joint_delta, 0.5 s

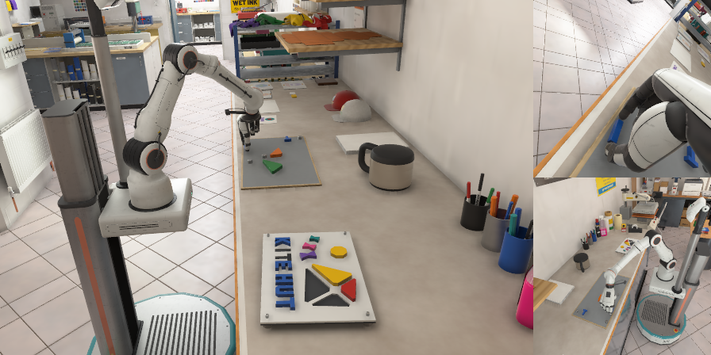R joints -44 28 99 37 47 -103, 419 513 35, 0 0 -100, -15 99 0, 30, tips 22 31 177, 21 102 178, 9 62 105, -14 57 94, -30 55 85. Torso joints 530. Base. Camera 378 -1397 764, 6 90 -43, 100 -9 -4

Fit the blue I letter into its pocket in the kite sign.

R501501502504497495480t500504500i500493500m500500500r500500499l500500500 B500500500
